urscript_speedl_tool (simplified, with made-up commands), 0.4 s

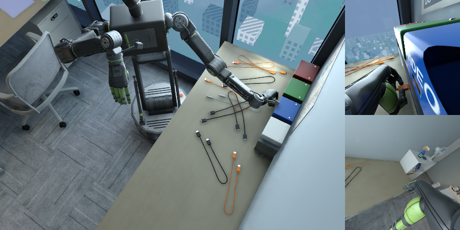R -275 1001 624, 0 100 0, 10 0 -100, 96, tips 15 -12 123, 21 106 124, 4 106 125, -13 107 122, -28 104 102. L 498 1502 805, 49 87 -10, -43 14 -89, 2, tips 15 -35 105, 18 -60 110, 6 -45 63, -10 -43 56, -22 -42 51. Base. Camera 1526, -7 89 44, 100 8 0

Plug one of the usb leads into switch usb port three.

right: speedl(in_tool([0.003, 0.001, 0.000, 0.00, 0.00, 0.00]), a=5)
right: rq_move(0)
right: set_thumb([0.000, 0.000, 0.000])
right: set_index([0.000, 0.000, 0.000])
right: set_middle([0.000, 0.000, 0.000])
right: set_ring([0.000, 0.000, 0.000])
right: set_little([0.000, 0.000, 0.000])
left: speedl(in_tool([-0.001, -0.001, 0.001, 0.00, 0.00, 0.00]), a=5)
left: rq_move(216)
left: set_thumb([-0.005, 0.047, 0.008])
left: set_index([-0.008, -0.063, 0.010])
left: set_middle([0.000, 0.003, 0.010])
left: set_ring([0.000, 0.003, 0.006])
left: set_little([-0.001, 0.002, 0.003])
set_base([0.000, 0.000, 0.000])
